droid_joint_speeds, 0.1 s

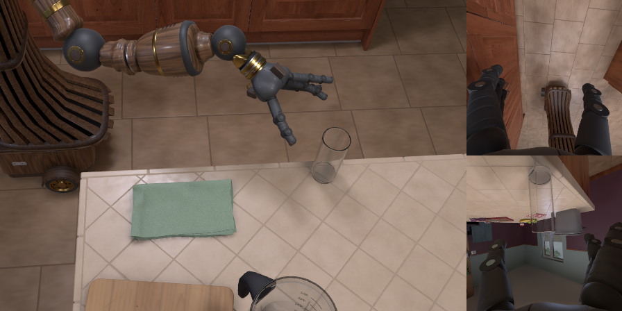R joints 34 37 73 0 -52 -57, 744 -657 1058, 71 -56 -42, 62 79 0, 126, tips 0 -75 145, 23 102 130, 0 74 147, -23 102 130. L joints 51 0 60 0 -111 90, 699 237 952, 0 0 -100, 0 -100 0, 126, tips 0 76 145, 23 -74 147, 0 -74 147, -23 -74 147. Torso joints 778. Camera 446 -1382 2036, 11 54 -84, 99 -10 6

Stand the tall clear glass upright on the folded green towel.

[-0.07, 0.08, 0.08, 0.07, -0.02, 0.03, 0.00, 0.000, 0.000, 0.000, 0.000, 0.000, 0.000, 0.000, 0.000, 0.000, 0.000, 0.000, 0.000, -0.03, -0.01, 0.06, -0.01, -0.03, 0.00, 0.00, 0.000, 0.000, 0.000, 0.000, 0.000, 0.000, 0.000, 0.000, 0.000, 0.000, 0.000, 0.000, 0.000]
